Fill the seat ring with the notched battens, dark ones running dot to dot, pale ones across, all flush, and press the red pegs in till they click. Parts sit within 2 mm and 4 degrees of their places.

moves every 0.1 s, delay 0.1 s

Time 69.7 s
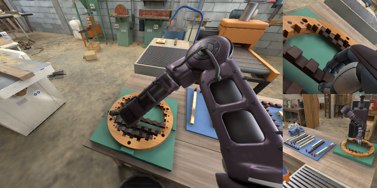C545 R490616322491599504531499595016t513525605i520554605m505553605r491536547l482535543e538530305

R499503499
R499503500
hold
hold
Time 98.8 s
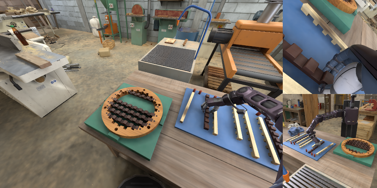C545 R599629339500600500411500545018t513522605i520552606m505553606r492534555l482533550e604564271

R499500500t501509497i500498498m500497498r500500498l500500498
Rt501511497i499497498m500496498
Rm500495499r500500497l501500498
Rl501500498
Ri500495499r500500498
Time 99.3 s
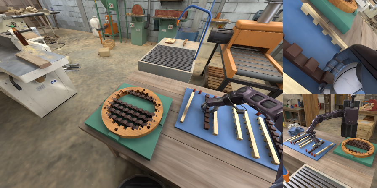C545 R599629340500600500411500545016t513524604i519553605m506553605r492534552l483533548e604565272

R499497499r500500498l500500498
R499494499
R499490499i499496499r500500498l500500498e501491499
R499486499e502491499
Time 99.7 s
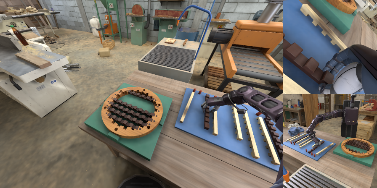C545 R599627339500600500411500545016t513524604i520553605m506553605r492534550l482533546e604563271

R499483499r500500498l500501498
R499483499
R499484499
R499488500m499495498r499501499l500501499
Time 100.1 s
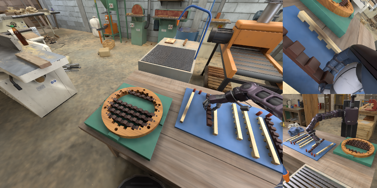C545 R599621339500600500411500545016t513524604i520553605m506553606r492534548l482534544e605560270

R499493500
hold
hold
Rr500501499
